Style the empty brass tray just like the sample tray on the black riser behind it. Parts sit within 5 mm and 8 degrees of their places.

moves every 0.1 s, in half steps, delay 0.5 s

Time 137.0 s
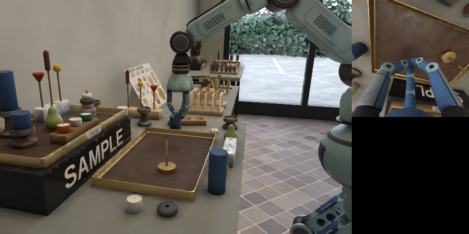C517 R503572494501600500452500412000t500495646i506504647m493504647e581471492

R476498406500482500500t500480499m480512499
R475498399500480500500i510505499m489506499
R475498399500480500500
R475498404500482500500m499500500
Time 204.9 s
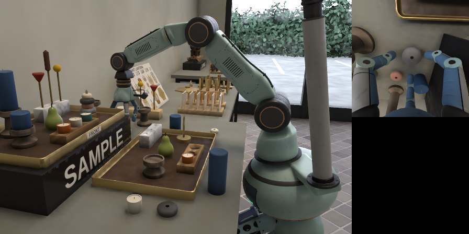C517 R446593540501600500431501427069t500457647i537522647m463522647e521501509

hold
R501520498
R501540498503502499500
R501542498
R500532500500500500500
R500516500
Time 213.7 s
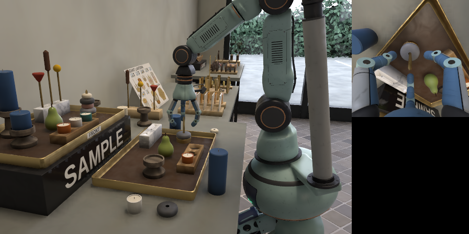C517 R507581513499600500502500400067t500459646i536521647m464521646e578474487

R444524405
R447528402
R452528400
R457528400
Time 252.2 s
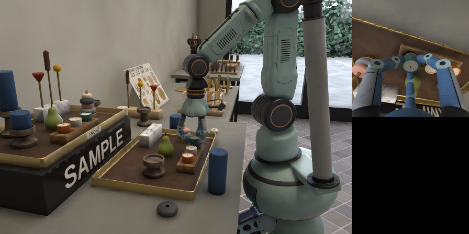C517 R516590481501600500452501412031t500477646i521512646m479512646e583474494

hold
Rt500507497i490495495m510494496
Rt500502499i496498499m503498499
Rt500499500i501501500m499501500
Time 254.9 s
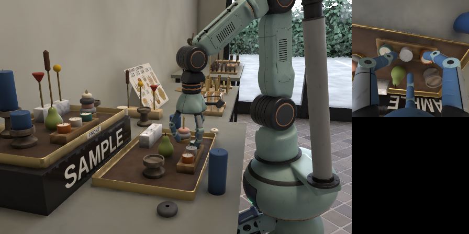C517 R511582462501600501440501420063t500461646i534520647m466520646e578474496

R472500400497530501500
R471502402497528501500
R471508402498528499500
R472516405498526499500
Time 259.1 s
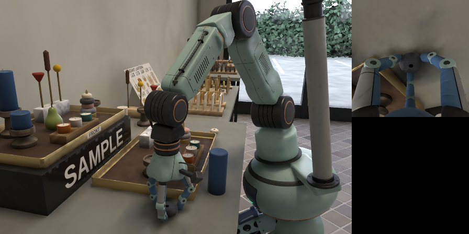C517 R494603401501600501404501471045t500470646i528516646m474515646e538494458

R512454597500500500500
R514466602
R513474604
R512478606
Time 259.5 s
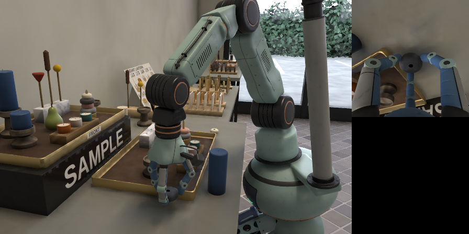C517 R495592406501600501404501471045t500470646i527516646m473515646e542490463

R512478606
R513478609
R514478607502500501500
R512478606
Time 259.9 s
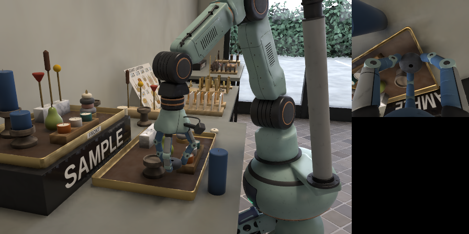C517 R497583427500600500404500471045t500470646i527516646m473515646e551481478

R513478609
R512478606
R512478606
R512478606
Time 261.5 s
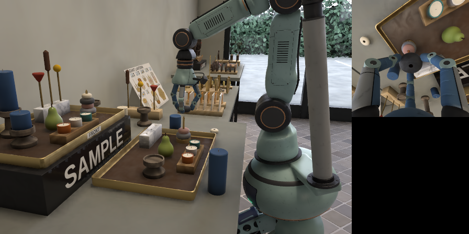C517 R508571513500600500404500471045t500470646i527516646m473515646e583474485

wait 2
R499506502
R499512502
R499516502
R500516500
R500516500
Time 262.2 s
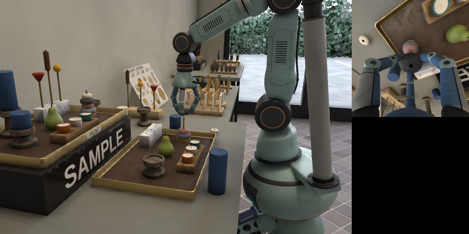C517 R508573514500600501404501471045t500470646i528516646m474515646e581474485

R500520500
R500528500
R500534500
R500536500
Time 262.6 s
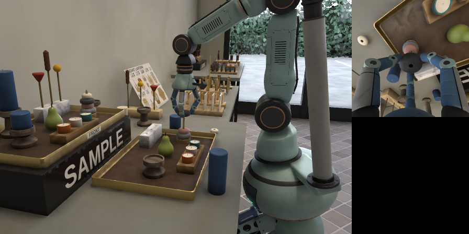C517 R508575514500600501404501471045t500470646i528516646m474515646e580474485

R500534500
R500528500
R500518500
R500508500
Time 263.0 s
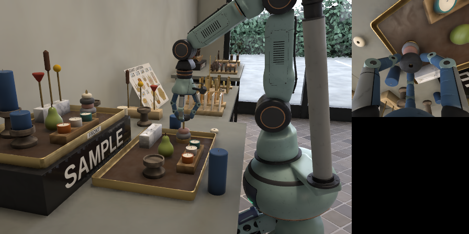C517 R508580514501600501404501471045t500470646i528516646m474515646e578474486

hold
hold
R500502500t500508498i490493497m510494497
Rt500503499i497498499m503498499
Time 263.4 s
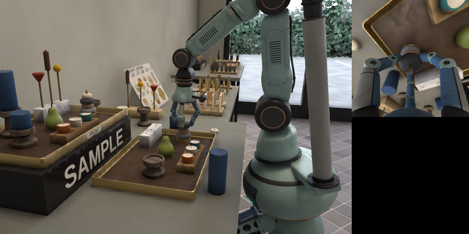C517 R507587514500600501404501471045t500470646i528516646m474515646e574475488

Rt500499500i501501500m499501500
Rt500497500i503502500m497502500
Rt500495500i504502500m496502500
Rt500493500i505503500m495503500
Ri503501500m496502500
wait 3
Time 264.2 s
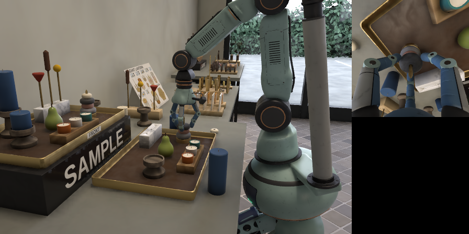C517 R507588514500600501404501471049t500469646i529517647m472517646e573475488

R500476500t500494500i505503500m495503500
R498454505t500493500i506504500m494504500
R479448528
R456456555
R441476574
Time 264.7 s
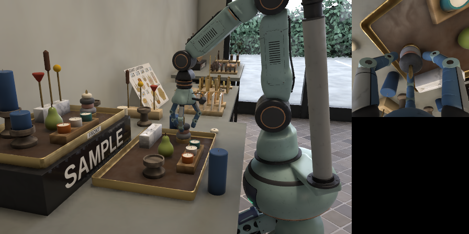C517 R507588514500600501404501471060t500462646i533519647m467519646e573475488

R436494581m499500500
R434500585
R434502585
R434504585
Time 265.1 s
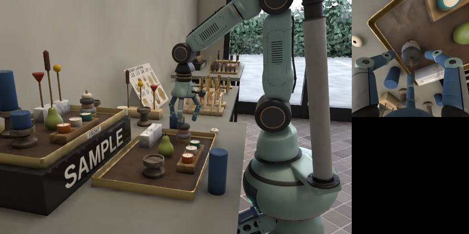C517 R506580516500600501404500471072t500456646i538522647m462522646e575474487

R434504585
R434502585
R434502585
R437502584
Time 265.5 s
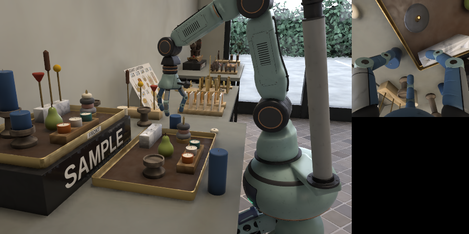C517 R492577533501600500404501471074t500455646i539523647m461523646e560477493

R443504575
R454502559
R466502542
R482500521
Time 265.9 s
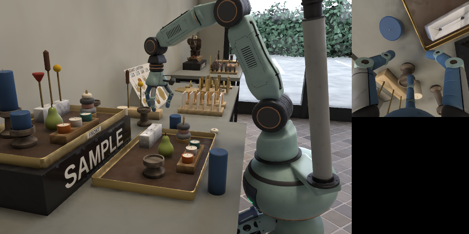C517 R478578551501600500404501471074t500455646i539523647m461523646e544484505

hold
hold
hold
hold
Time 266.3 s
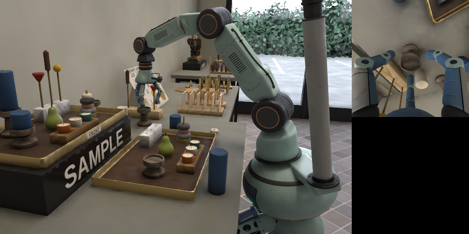C517 R466578568501600500404501471074t500455646i539523647m461523646e532494516

R501522498
R500542496
R500544496
R501534498
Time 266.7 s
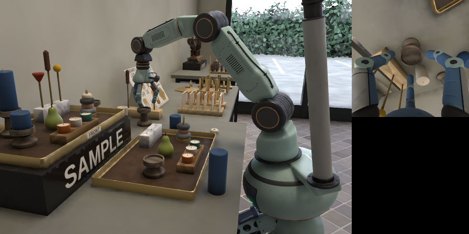C517 R463578570501600501404501471074t500455646i539523647m461523646e530496518

R500518500
R500506500
hold
hold
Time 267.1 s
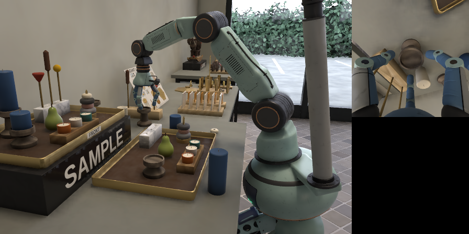C517 R463583570500600501404501471074t500455646i539523647m461523646e530496519

Rt500505500i496498500m504498500
hold
Rt500505500i496498500m504498500
Rt500505500i496497500m504498500
Rt500505500i496497500m504497500
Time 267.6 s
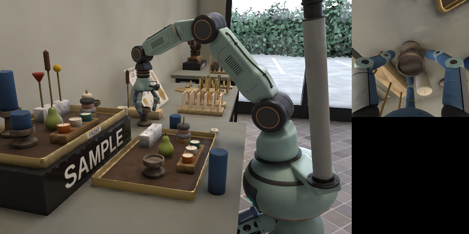C517 R463587570500600501404501471074t500455646i539523647m461523646e529497519

Rt500505500i496497500m504497500
Rt500501500i499500500m501499500
Rt500506498i491495498m508495498
Rt500513496i483490495m517491495
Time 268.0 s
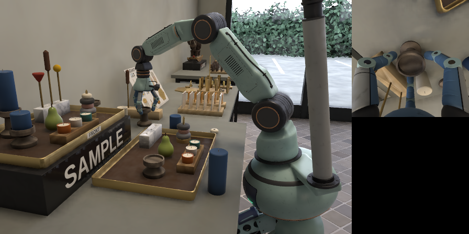C517 R463587570500600501404501471065t500460647i535521647m464521646e529497519

Rt500517495i478487492m522488492
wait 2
R501476498
R501450494
R507428479
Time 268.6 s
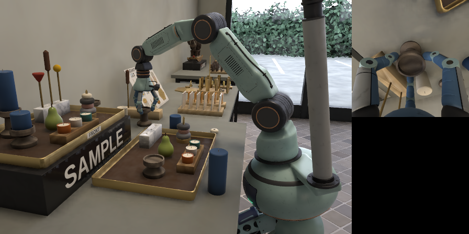C517 R463587570500600501404501471059t500464646i533519647m467519646e529497519

R512418459
R518426434
R527448415
R530468402
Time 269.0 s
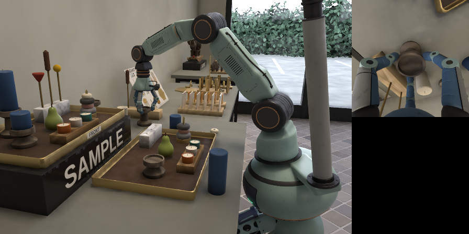C517 R463585570500600501404501471058t500464646i532519647m468519646e529497519

R530484397
R527494394
R525500393
R520500391i479487492m521491493
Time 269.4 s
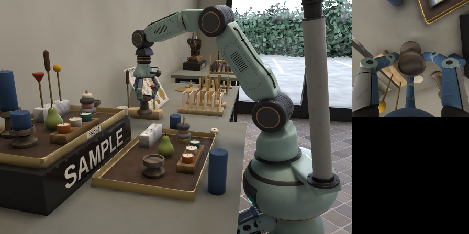C517 R466570561500600501404500472057t500464646i532519647m468518646e536490512

R514500390
R504500392
R497500394
R489500392
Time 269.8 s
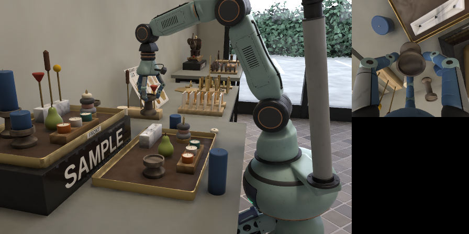C517 R472565539500600501404500472057t500464646i532519647m468518646e547482500

R484502392
R477502394
R473502394
R470506395
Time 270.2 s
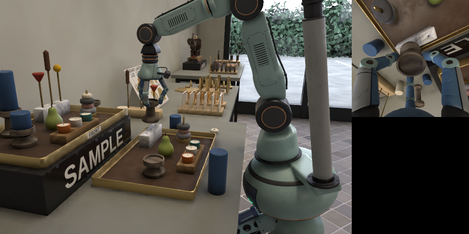C517 R475566516500600502404501471057t500464646i533519647m468518646e556478493

R471518397
R474536410
R478552427
R486556457
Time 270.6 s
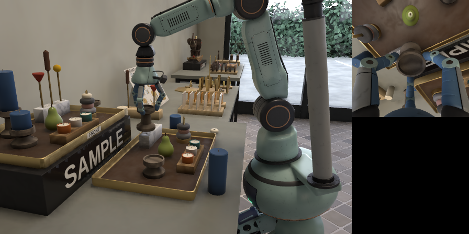C517 R472566492500600502404501471057t500464646i533519647m468518646e555478491

R495548482
R499528497
Ri479487492m521492493
hold
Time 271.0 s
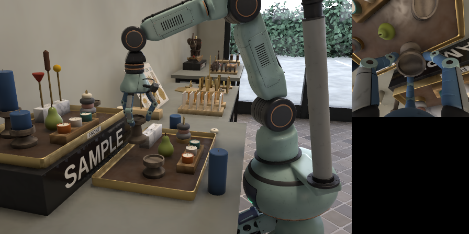C517 R467570471501600502404501471057t500464646i533519647m468518646e548482487

hold
hold
hold
hold
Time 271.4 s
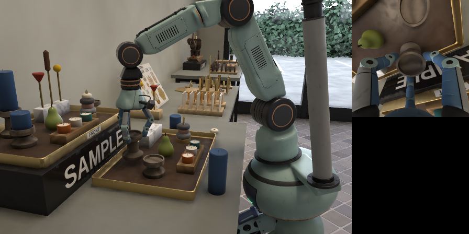C517 R465580465500600501404501471057t500464646i533519647m468518646e542484485

R501514503496500498500
R500526504493500495500
R500526504
R500520500496500498500
R501510498
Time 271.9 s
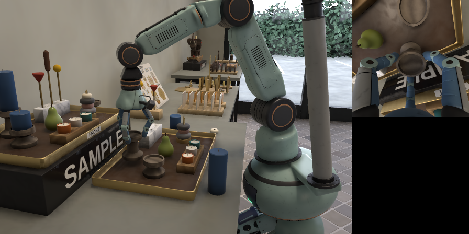C517 R465580465500600501404501471057t500465646i533518647m469519646e543484485

hold
hold
Rt500508498i489494497m510495498
Rt500501500i499500500m500500501
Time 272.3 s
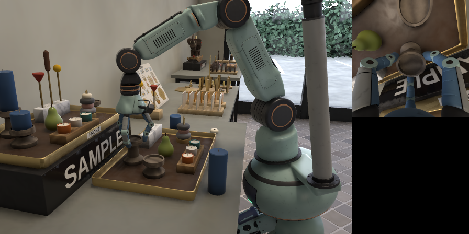C517 R465584465503600498404502471057t500465646i533518647m469519646e540485485

Rt500498500i502501500m498501500
R500502500t500496500i503502500m497502500
Rt500493500i505503500m495503500
Rt500493500m495503500
Rt500496500i501501500m497501500
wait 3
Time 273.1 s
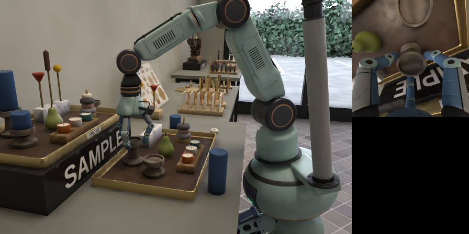C517 R465585465503600497404502471063t500462646i536520647m466520646e540486485

R500476500
R502454505
R509448535500498500500
R517458566
R524476589500496500500
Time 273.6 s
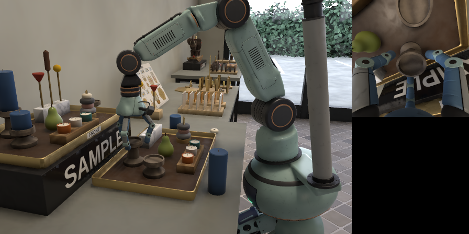C517 R465585465503600497404502471072t500456646i539522647m462522646e540486485

R527494597500494500500
R527504602500494500500
R526506604502494501500
R528506604502494501500
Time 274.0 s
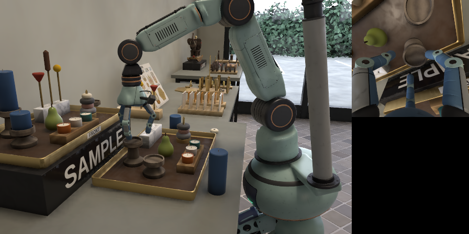C517 R466577470502600497404501471072t500456646i539522647m462522646e543484486

R532508602502494501500
R540508597502494501500
R550506594502492501500
R561506584502492501500
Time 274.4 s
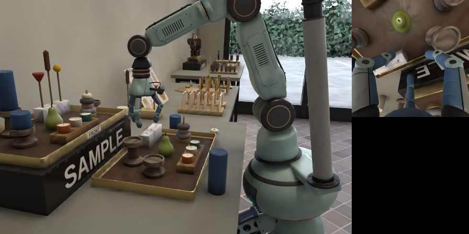C517 R472575491502600496406501467072t500456646i538522647m462522646e550480491

R572508575501492498500
R584508563501492498500
R590508553502494501500
R598508541502494501500
